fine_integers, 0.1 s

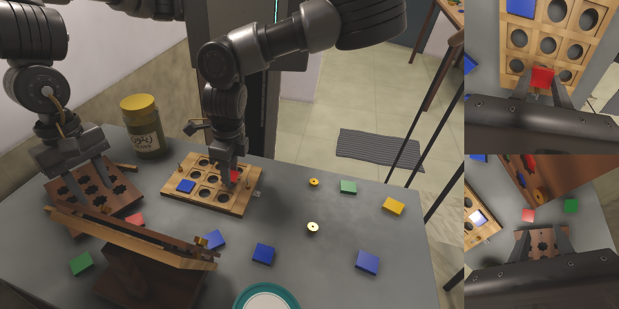R 613 -240 137, 10 12 -99, 87 -49 3, 42. L 449 -3 52, 0 0 -100, -98 20 0, 37. Base. Camera 913 101 517, -75 -15 -65, -17 98 -4
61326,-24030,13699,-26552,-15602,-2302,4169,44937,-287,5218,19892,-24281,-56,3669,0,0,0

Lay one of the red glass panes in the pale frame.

65813,-26405,12220,-26976,-14360,-2828,4169,44896,-250,4779,19898,-24295,15,2723,0,0,-1
